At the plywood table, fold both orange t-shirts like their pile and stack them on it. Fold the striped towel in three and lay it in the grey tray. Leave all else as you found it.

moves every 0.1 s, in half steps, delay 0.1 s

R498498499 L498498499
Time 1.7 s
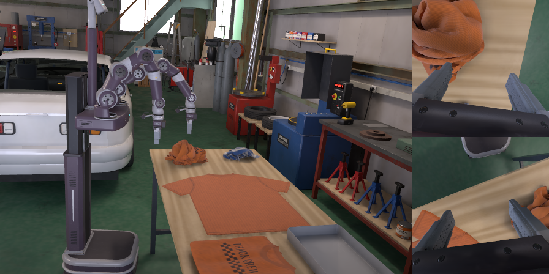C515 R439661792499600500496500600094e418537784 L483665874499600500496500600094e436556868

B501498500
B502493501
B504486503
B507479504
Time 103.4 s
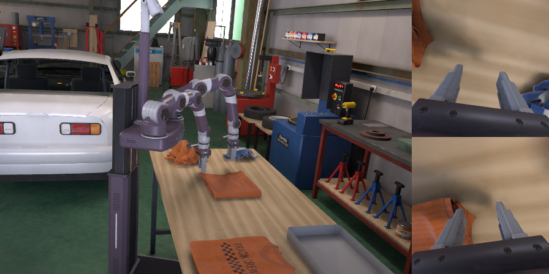C515 R508700791501600494477506597053e487586759 L554692826500600500477500597060e529569815

R503498476 L503498476 B495510500
R507500475 L507498473 B495511499
R507498473 L507496473 B495513499
R506498471 L507498473 B494514500
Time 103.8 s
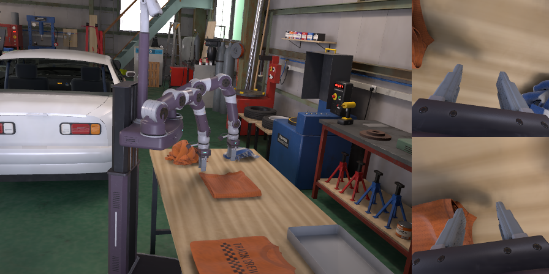C515 R508700791501600495477506597053e487584762 L554691826500600500477500597060e529568816

R506500471 L504498472500498500500 B493514500
R506498469 L504498470 B493514500
R505498467 L505496467 B494514500
R507498467 L507498467 B494515500
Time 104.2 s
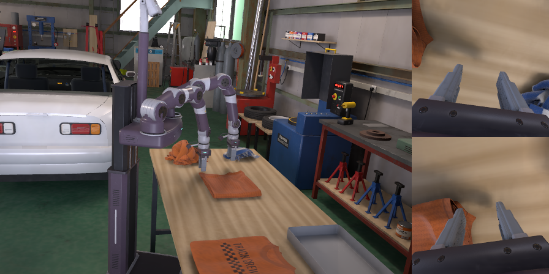C515 R508700792501600495477506597053e488582766 L553691826500600500476500597060e529568818

R509498468 L507498467 B493515499
R508498469 L508498469 B493515499
R506498469 L506498469 B493515500
R505498467 L505498467 B493515500
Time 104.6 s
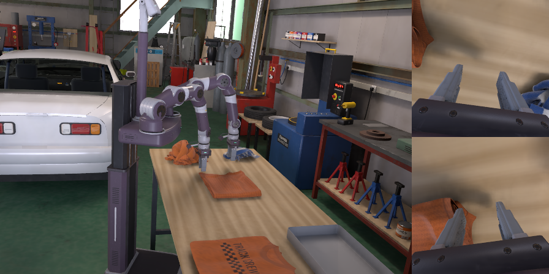C515 R509700792501600495477505597053e489580770 L554691826500600500476500597060e529568819

R507498467 L506498469 B493515500
R508498469 L508498469 B494515500
R506500471 L506498469 B494514500
R506500471 L506498471 B494513500
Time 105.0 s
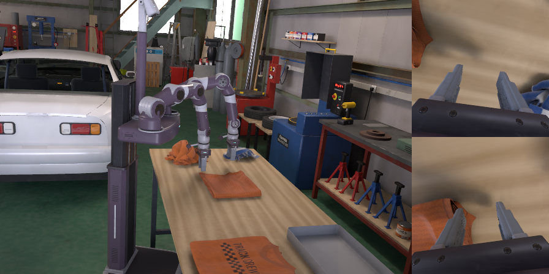C515 R508700792501600495477505597053e490578774 L553691827500600500476500597060e528568821

R506498471 L504496472 B494513500
R504496472 L504496472 B494512499
R505498476 L503498476 B495511499
R504500478499498498500 L504498478 B495511500
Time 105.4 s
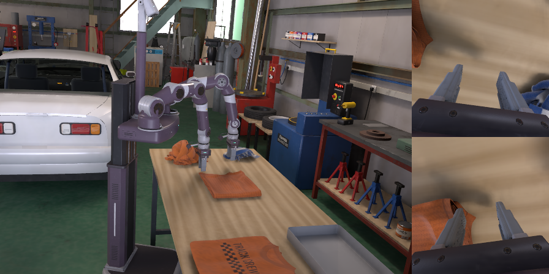C515 R508700792501600495477505597053e490577777 L553691827500600500476500597060e527569823

R504498478 L505498480 B496510500
R503498480 L503498482 B496509500
R504498484 L503498482 B497507500
R502498485 L502498485 B497506500
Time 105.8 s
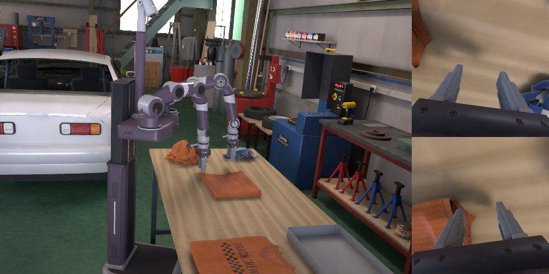C515 R508700792502600495476506597053e491576780 L553691827500600500476500597060e526569824

R501498487 L501496487 B497505500
R499498490 L499496490 B498504500
R498498494 L498498494 B499503500
R501500496
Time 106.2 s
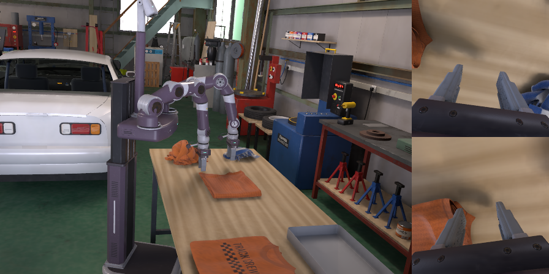C515 R508700792502600495476506597053e491576781 L553691827500600500476500597060e525569825

L499498496
hold
hold
hold
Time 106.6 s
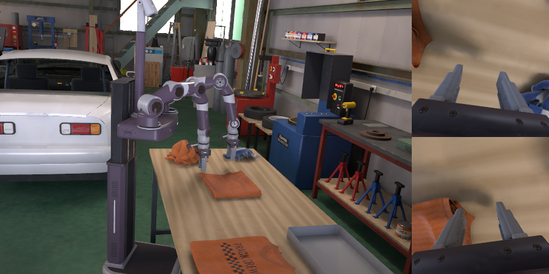C515 R508700792502600495476506597053e491576781 L553691827500600500476500597060e525569825

hold
R498492501500500500506 L502498485
R498484501 L505498467
R498478499 L509498452
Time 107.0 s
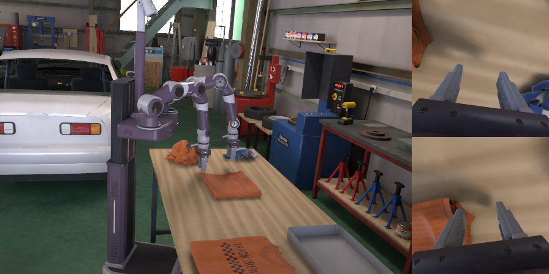C515 R508700792502600494476506597059e491576781 L553691826500600500476500597060e525569824

R498478499 L511498445
R496486495 L514498440498500499500
R499492488498500499500 L513500436493500498503
R501496475496500499503 L515502429489500497500
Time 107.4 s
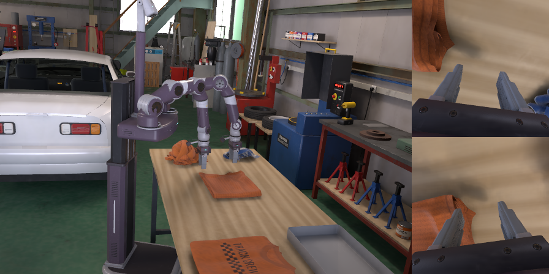C515 R508696792502600494476506597059e490572780 L556691814500600500476500597060e525570816

R502498462494500500500 L516504425489500497500
R501498454494500500500 L517506429489500497500
R501498454495500497500 L515510435487500498503
R500500465495500497500 L509516454489500497500
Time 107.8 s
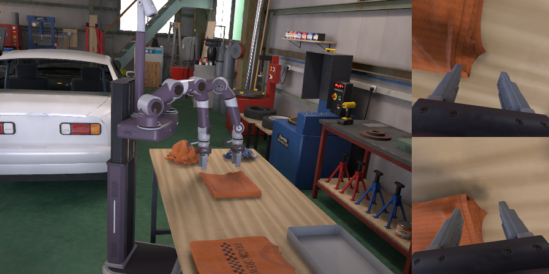C515 R509695785502600491476510597062e492571778 L560693799502600492476508597063e525574809

R500504479496500499500 L505520474491500496500
R499516490 L503524489493500498500
R497526497 L501528496
R498518499 L499518498
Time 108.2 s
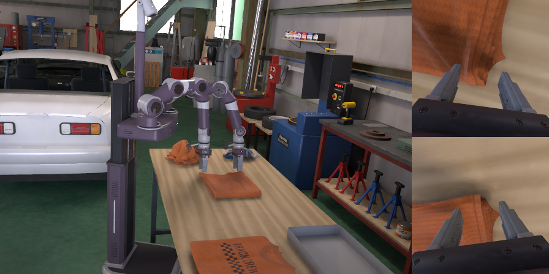C515 R509696780503599488476512596062e493573776 L561697792503599486476514596066e526579807

hold
hold
hold
R498506499 L499504498500500500503
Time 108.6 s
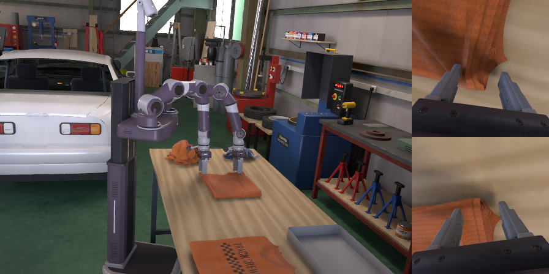C515 R509700780503599488476512596062e493575776 L562700792503599485476515596066e527581807

R499514498498500499497 L501510496502500499504
R499516498 L500512494
R499514496 L500510492
L500506494
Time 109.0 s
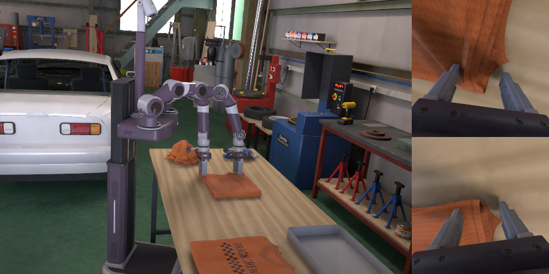C515 R509702780503599487476514596062e493578777 L562702792503599486476514596070e527584806

R498500499
hold
hold
hold
hold
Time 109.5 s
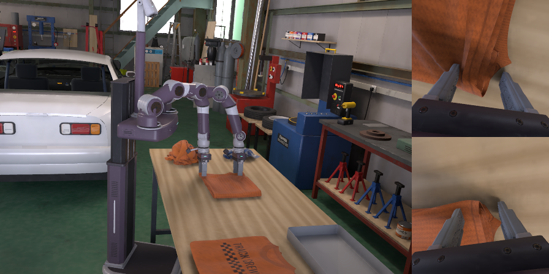C515 R509703779503599487476514596059e494579777 L562703791503599486476514596070e527585805

R498500499
R498502499 L498500499
R498502499 L498502499
R499504498 L498504499
R499504496 L498504499
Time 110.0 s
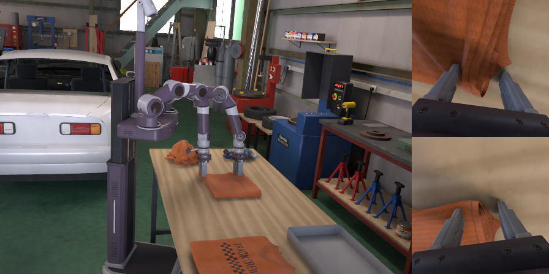C515 R509704779503599487476514596060e494579777 L562704791503599486476514596070e527585805

R497504497 L499504498
R498502499 L499504498
hold
L498504499
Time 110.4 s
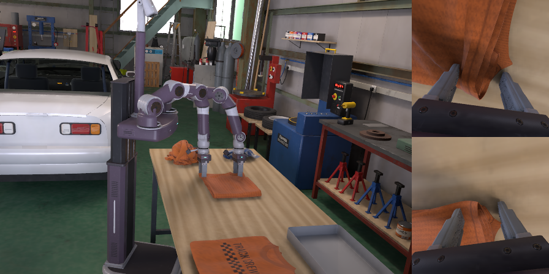C515 R509705779503599487476514596060e494580777 L562705791504599486476514596070e527586805

R499502498
R499504498
hold
hold
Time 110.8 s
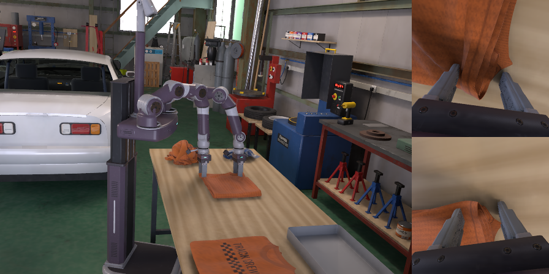C515 R509705779503599487476514596059e494580777 L562705791504599486476514596070e527587805

R499502496500502500497 L497504497499500498496
R499502496498502499500 L497502497498500499500
R500502494498500499494 L498502494498500499496
R500504494498500499500 L500504492
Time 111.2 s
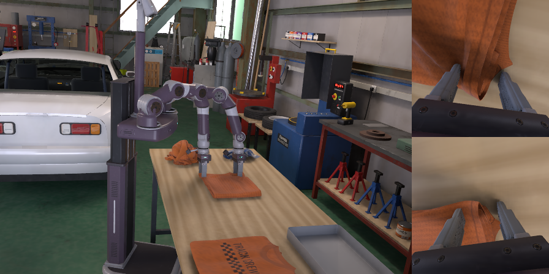C515 R509705779503599486477514596057e494580777 L562705791504599486476515596066e527586805

R498502494498500499497 L500502492498500501495
R500502494 L500502492496500499500
R500502494498500499496 L500502494496500499495
R500502494496500499500 L500504494496500499500
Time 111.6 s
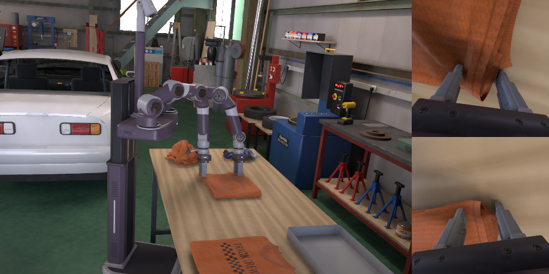C515 R509705778504599485477516596047e494580777 L563705790504599484477517596053e527587805

R500502494496500499496 L500504494496500499496
R500504492 L500502492
R502502493498500499495 L499502490495500497495
R502502491496500499500 L501502489495500497500
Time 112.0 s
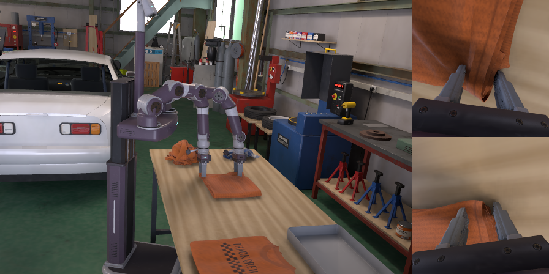C515 R509705778504598483477518596039e493580777 L563705789505598481477519595046e527587806

R500502494495500497497 L500502492496500499494
R500502494495500497500 L502502491493500498500
R500502494493500498496 L500502492493500498496
R500504492493500498500 L502502491493500498500
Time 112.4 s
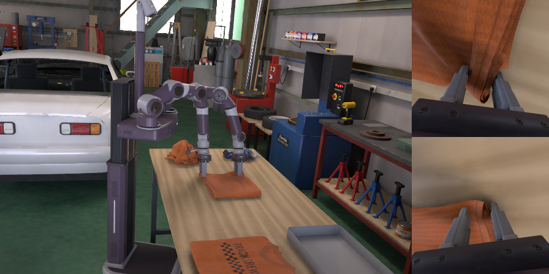C515 R510705777505598479477522595033e493581777 L563705788506597478477523595038e527587806

R500502494493500498496 L502502491493500498495
R500504492493500498500 L502502491491500498500
R502502491493500498496 L500502492491500496495
R500502492491500498500 L500502494491500496500
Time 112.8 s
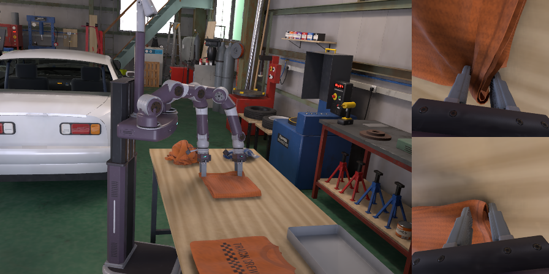C515 R510704776506596474477526594026e492582778 L563705787507596472478528593030e527587808

R500502494491500496496 L502502493491500496494
R500504494489500497500 L502502491493500498500
R500502494491500498496 L502500491496500499495
R502502491 L502500493
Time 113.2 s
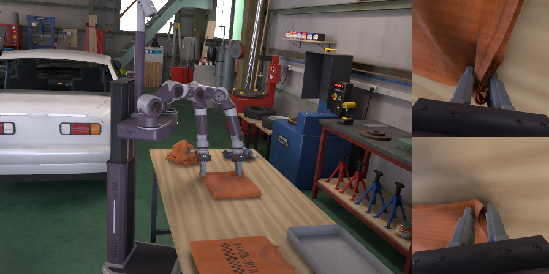C515 R510704775508594468478533592020e491583780 L563704786508594467478534592022e527588809

R500500492499500498496 L500500494500498500495
R498500494 L500498494
R498500494499500498496 L498500494500500500494
L498500494
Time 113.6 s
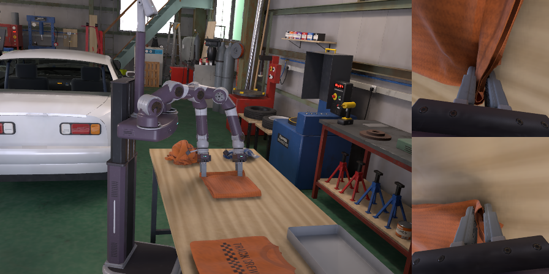C515 R510704774508594467478534591015e491583780 L564704785508594467478534591016e527588809

R500500494500500500495 L498502494500500500494
R500500494 L498502492
R500500494500500500494 L498502492502500499493
R500500494500500500494 L498500494502500499493
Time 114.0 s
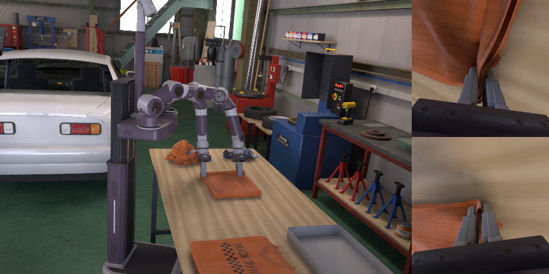C515 R511704773509594467478535591012e491583780 L564704784508594466478535591014e527588808

R498502492 L496502495500500500494
L496502495500500500494
L497504497500500500495
L498504499
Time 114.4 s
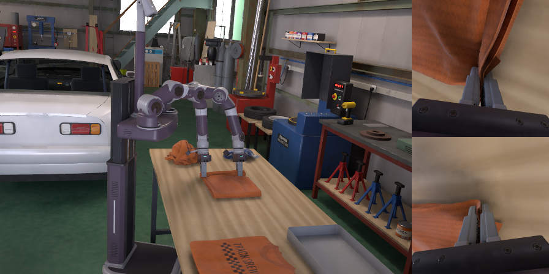C515 R511704773509594466478535591009e491583780 L564703783509594466478535591010e527588808

hold
hold
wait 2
R500486492502500501500 L496488495505500503500
R501470487505500503500 L497470490507498504500
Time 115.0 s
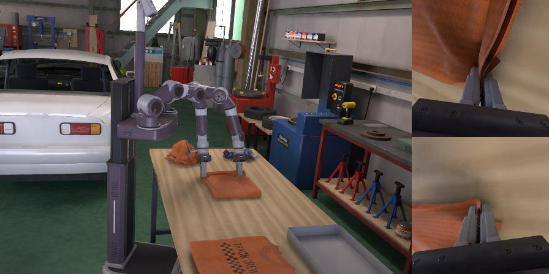C515 R511704773509594467478535591009e491583780 L564703783509594466478535591010e527588808

R501456483507500504500 L500456485509498504500
R501446481509500504500 L503444480511500503500
R502442479511500503500 L503440476511500503500
R503442474511500503500 L503440474511500503500
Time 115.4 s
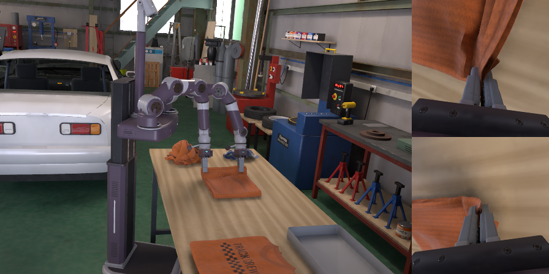C515 R512694769507596473477528593008e492573775 L565693780507596473477528593009e526580804

R506444471511500503500 L504444472511500503500
R506448469509500504500 L504448470511500503500
R505458474507502504500 L505456474509500504500
R505472480507502502500 L503470480507500502500
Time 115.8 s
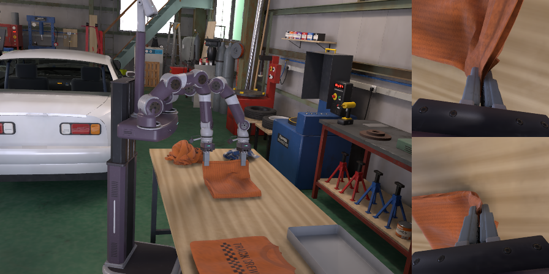C515 R513682763504598481476519595008e493560765 L566682774505598481476519595009e522571798

R501486489 L501484489504500501500
hold
hold
hold
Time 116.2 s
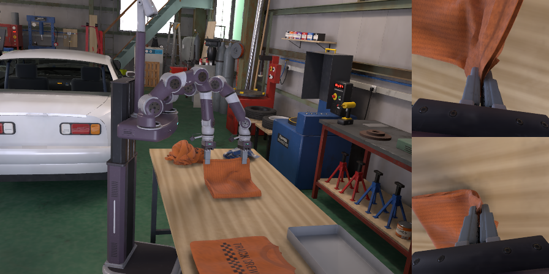C515 R514679761504599484477517596008e493556761 L567679772504599484476516596009e521570796

hold
hold
hold
hold
hold
R498498499
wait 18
R500484492 L500486494
R501466483502500501500 L501472487502500501500
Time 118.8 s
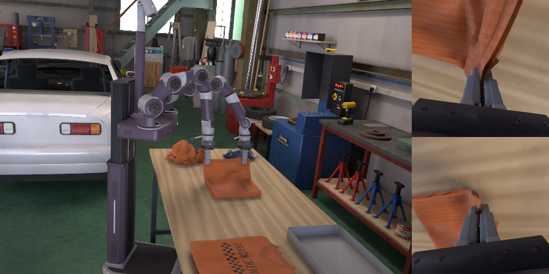C515 R514679761504599483477517596008e493556761 L567679772504599484476516596009e521570796

R502450477504500501500 L499458484504502501500
R503442474504498501500 L501450481504502501500
R501438475504498501500 L499446484504500501500
R500438479504500501500 L499444488504500501500
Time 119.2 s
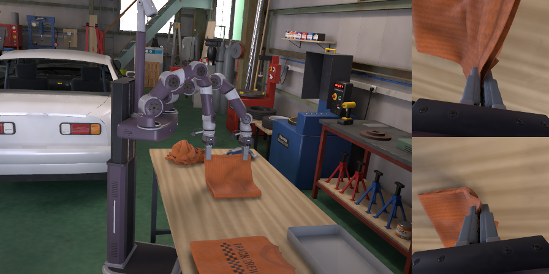C515 R515670757503599486476514596008e491547755 L568671768503599486476514596009e519565794

R498436486504500501500 L498442492504500501500
R496436493504498501500 L497440497504500501500
R493436496505496503500 L490438503505498503500
R489432497503496503500 L487434506505494503500
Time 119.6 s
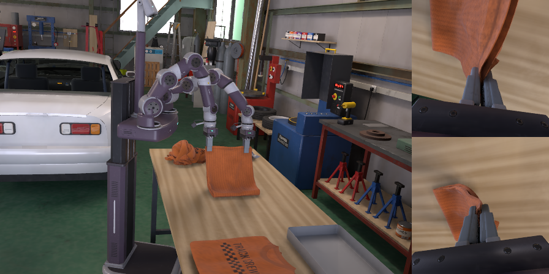C515 R515656754503599490475511596008e484536748 L568659767503599489476511597009e515558794

R487432498502494501500 L484432509504492501500
R485434498504492501500 L481432512504494501500
R485436498505492503500 L479436512505494503500
R484440496503492503500 L477440515505492503500
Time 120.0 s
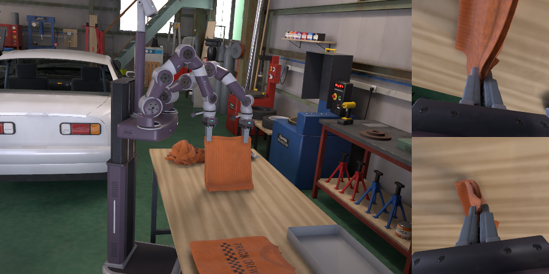C515 R512641753503600493470507595008e473527743 L565644768503600493472508596009e510548796

R486448494502488501500 L475446515503486503500
R487454491502480501500 L474452518503480503500
R490456486503476503500 L473456520505476503500
R492456479502476501500 L469456523505474503500
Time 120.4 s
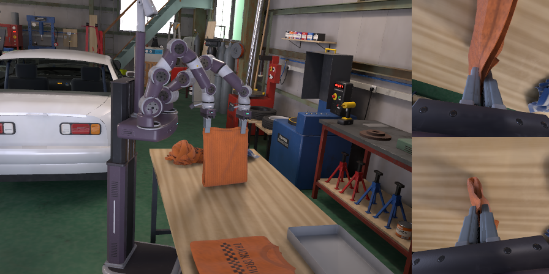C515 R509630752502600496461504592008e464521739 L560633772502600495462505592009e504540798

R493458475501476502500 L467458522503474503500
R493462475501476502500 L467464522502474501500
R495468474502474501500 L466468520502476501500
R499474473502474501500 L468474518503476503500
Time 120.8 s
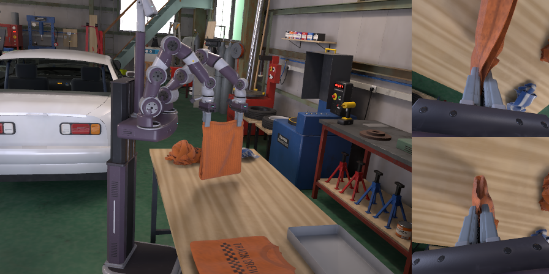C515 R508621747501600498444502583008e457518734 L554624777501600498444502583009e497533802

R501480475501476502500 L470480513503474503500
R504484478501476502500 L473484508502474501500
R507486479500474500500 L474484505500474500500
R507486479498474499500 L472484504500474500500
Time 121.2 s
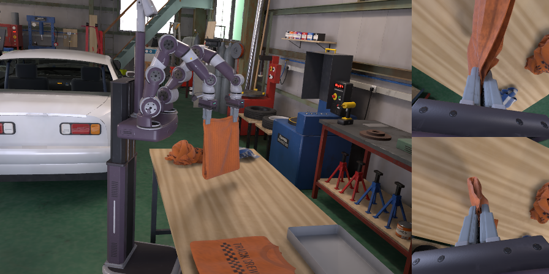C515 R509616741500600501430499571008e454517732 L548619779500600500430500571009e491528804

R507486479498474499500 L470486505501476502500
R508486479500476500500 L472486504500476500500
R510488478500476500500 L474488503500474500500
R513490480498474499500 L473490501501474502500
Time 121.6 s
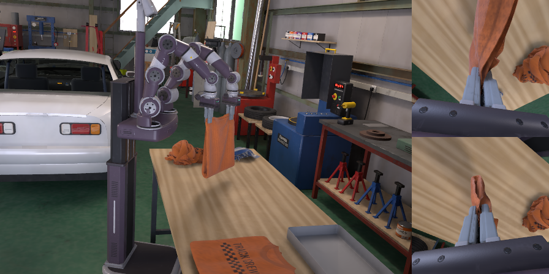C515 R510614737500600500418500558008e454517731 L543617780500600500419500558009e486525805

R515490479498474499500 L473490501500474500500
R515490479500476500500 L471490502500474500500
R517492480500476500500 L473490500500476500500
R519494480499474498500 L473494500500476500500
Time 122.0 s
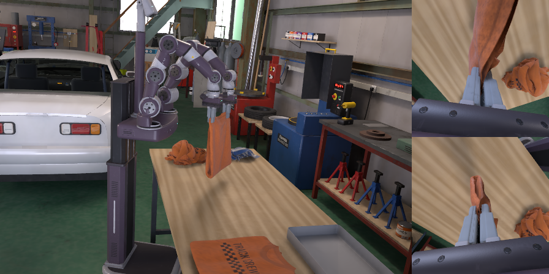C515 R514612732500600500408500539008e456517730 L537615781500600500408500539008e482523806

R521496479498474499500 L473496500498474501500
R522496481498476501500 L474496497499474502500
R518496484500480500500 L479496498501480502500
R513498488499486498500 L485496498500486500500
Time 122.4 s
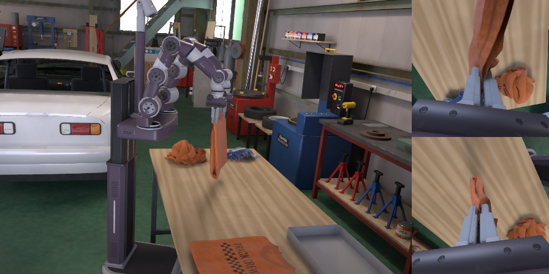C515 R519611727499600500402499521008e460518728 L531614780500600500402500521008e478521807

R507498494
R500498500500498500500 L494498502500498500500
hold
hold
